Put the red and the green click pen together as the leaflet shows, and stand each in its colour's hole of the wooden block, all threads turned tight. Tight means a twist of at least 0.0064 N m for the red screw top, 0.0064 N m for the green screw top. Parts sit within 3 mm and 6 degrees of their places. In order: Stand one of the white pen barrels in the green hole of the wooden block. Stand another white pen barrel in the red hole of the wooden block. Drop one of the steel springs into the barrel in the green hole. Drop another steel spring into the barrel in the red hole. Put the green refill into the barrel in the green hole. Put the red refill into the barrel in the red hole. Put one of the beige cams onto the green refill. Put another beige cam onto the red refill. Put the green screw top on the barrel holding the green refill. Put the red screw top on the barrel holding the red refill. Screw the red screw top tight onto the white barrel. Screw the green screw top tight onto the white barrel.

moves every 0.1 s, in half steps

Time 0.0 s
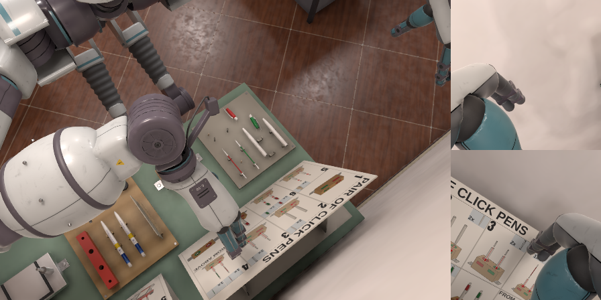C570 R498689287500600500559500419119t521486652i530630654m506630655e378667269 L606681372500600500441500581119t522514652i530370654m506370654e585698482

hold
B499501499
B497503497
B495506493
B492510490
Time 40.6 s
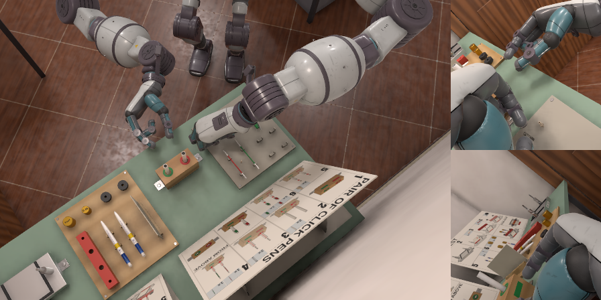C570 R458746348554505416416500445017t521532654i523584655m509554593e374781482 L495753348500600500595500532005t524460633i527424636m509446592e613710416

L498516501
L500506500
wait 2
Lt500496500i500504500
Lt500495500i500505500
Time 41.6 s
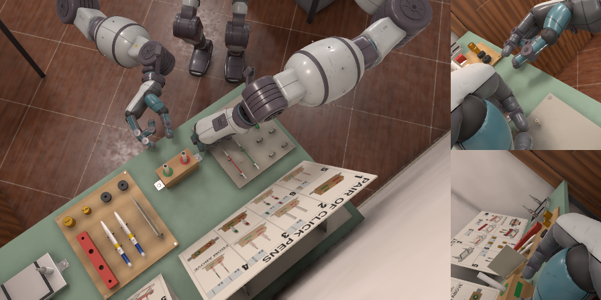C570 R458745348554505416416500445017t521532654i523584655m509554593e374781482 L495754348500600500595500532000t524454633i527431636m509446592e613711417

Lt500496500i500502500
Lt500499499i500501499
L500490500i500501498m500500497
L500474500m500501496
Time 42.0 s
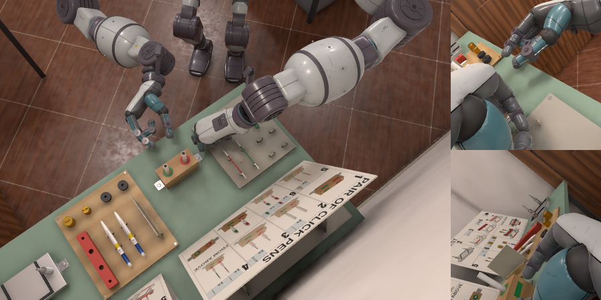C570 R458746348554505416416500445017t521532654i523584655m509554593e374781482 L495754348500600500595500532000t524453633i527432636m509446592e613710417

L491450492t501498499i501503499
L480428481499502502500m500500496e477470478
L466416468e466462468
L457414460497500503500
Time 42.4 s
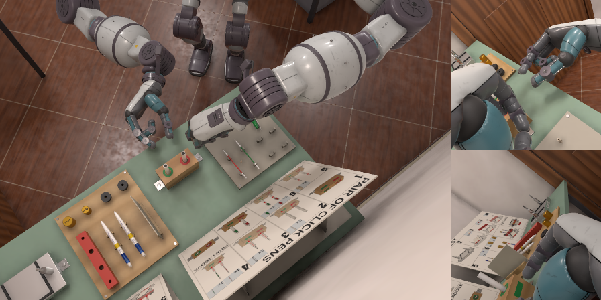C570 R458745348554505416416500446017t521532654i523584655m509554593e374781482 L491739344498600499595502531000t524453633i528433636m509446587e609705412

L449424452497500505500
L443438446497500505500
L446464451497500505500
L460490464
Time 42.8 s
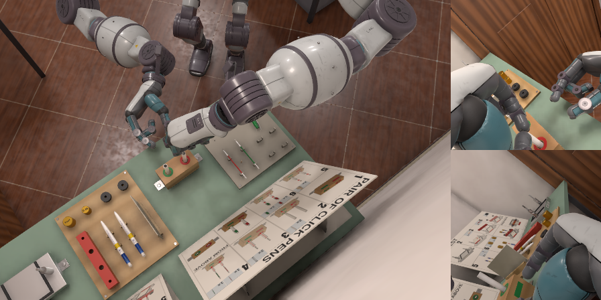C570 R458745348554505416416500446017t521532654i523584655m509554593e374781482 L479726334495600498595505531000t524453633i528433636m509446586e596701404

L479502477
hold
L499500498
hold
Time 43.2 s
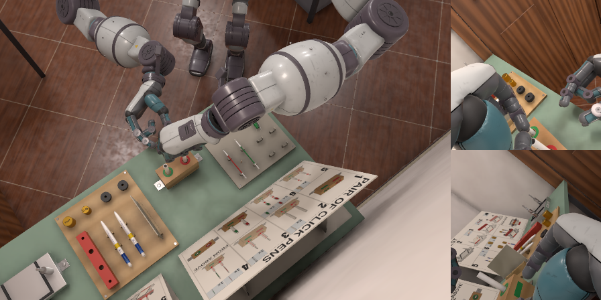C570 R458745348554505416416500445017t521532654i523584655m509554593e374781482 L476726330494600497595506531000t524453633i528433636m509446586e592701402

L500500500498498501500
hold
hold
L501510498502502506500e505504503
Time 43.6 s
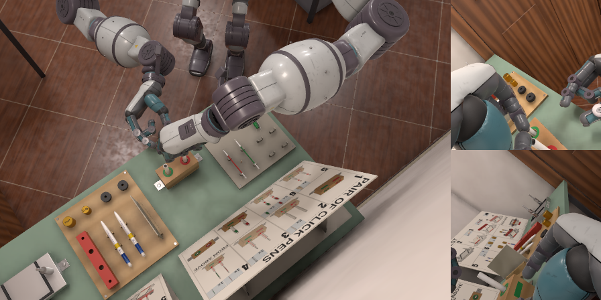C570 R458745348554505416416500445017t521532654i523584655m509554593e374781482 L476726330494600497595507532000t524453633i528433636m509446586e593701402

L501518496505500509500
L503522495504500507500
L501520498
L498512501
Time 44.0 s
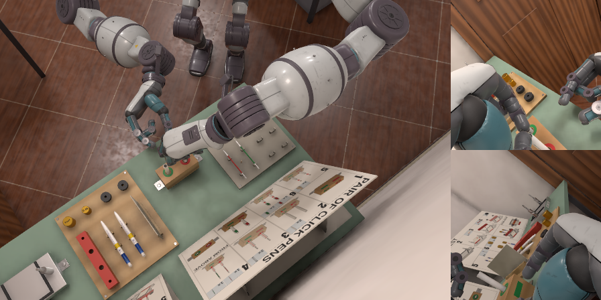C570 R458746348554505416416500445017t521532654i523584655m509554593e374781482 L476731330490599499594510531000t524453633i528433636m509446586e594704403

hold
hold
hold
Li500502499m500500499
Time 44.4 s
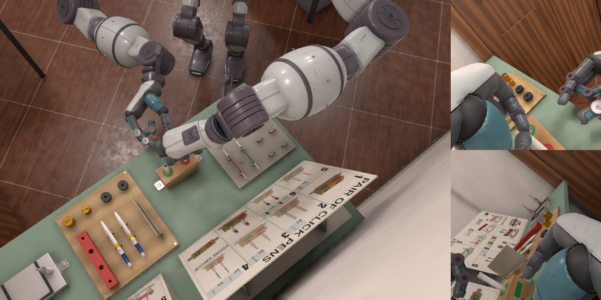C570 R458745348554505416416500445017t521532654i523584655m509554593e374781482 L476731330490599499594510531000t524453633i528433636m509446586e594704403

Lt500499500i500501500m500500499
Lt500501500i500499500m500500501
Lm500500501
Lt500501500i500499500
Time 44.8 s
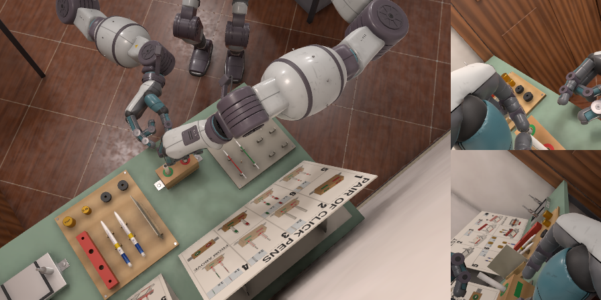C570 R458745348554505416416500445017t521532654i523584655m509554593e374781482 L476731330490599499594510531000t524454633i528431636m509446586e594704403

Lt500501500i500499500
Lt500504500i500496500
Lt500507500i499492500m500500502
Lt500505500m500500504
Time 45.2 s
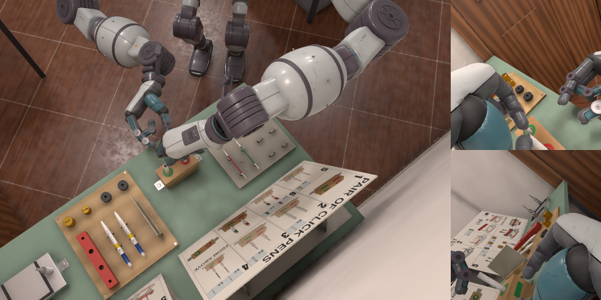C570 R458745348554505416416500445017t521532654i523584655m509554593e374781482 L476731330490599499594510531003t524459633i528426636m509446587e594704403

Lt500502500m500500505
hold
Lm500500503
L502498499i499500499
L504484499
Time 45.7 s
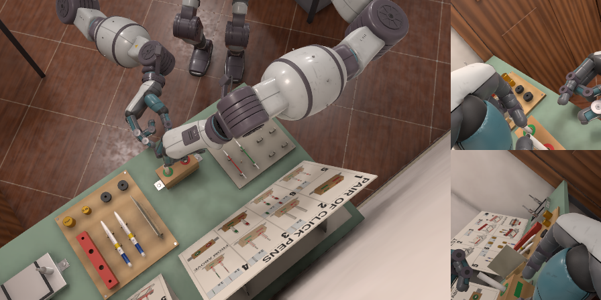C570 R458745348554505416416500445017t521532654i523584655m509554593e374781482 L476731330490599499594510531005t524460633i527423636m509446593e594704403

L510472499500498500500
L537488500501492498500
L570516497501484496500
L588532495501482496500e562502536
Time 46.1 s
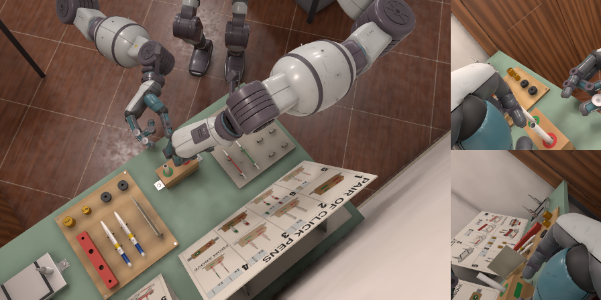C570 R458745348555505416416500445017t521532654i523584655m509554593e373781482 L484729329491600498592509537005t524460633i526423635m509446593e599703406

L590536495501482496500e563500538
L590536495500480494500e559502539
L588538495502480493500e555504540
L588536495503482495500e553502541
